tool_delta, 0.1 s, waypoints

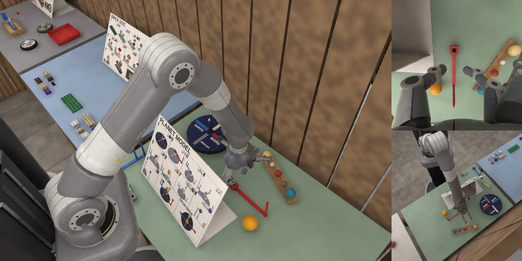R 73 1007 656, 3 100 3, 78 -4 62, 37, tips 0 -36 175, 30 122 158, 0 25 177, -30 124 158. Base. Camera 1881, -7 75 66, 100 9 0

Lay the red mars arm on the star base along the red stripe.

R513495518499500498493t500504500i500500500m500501500r500499501 B500500500
